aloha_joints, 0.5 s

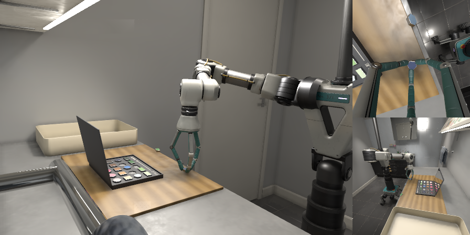R joints 118 57 -116 118 97 -78 -68, 550 -269 870, 0 0 -100, -58 81 0, 20, tips 0 -15 199, 16 9 199, -13 8 199. Torso joints 272. Base. Camera 1113 455 1228, -56 -81 -18, -82 57 4
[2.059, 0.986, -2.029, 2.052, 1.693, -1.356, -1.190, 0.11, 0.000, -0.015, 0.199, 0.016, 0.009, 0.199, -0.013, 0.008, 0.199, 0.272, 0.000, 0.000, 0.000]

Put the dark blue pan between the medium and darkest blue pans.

[2.030, 0.905, -2.024, 1.641, 1.768, -1.393, -1.276, 0.03, 0.000, -0.009, 0.198, 0.007, 0.004, 0.196, -0.005, 0.003, 0.196, 0.274, 0.000, 0.000, 0.000]
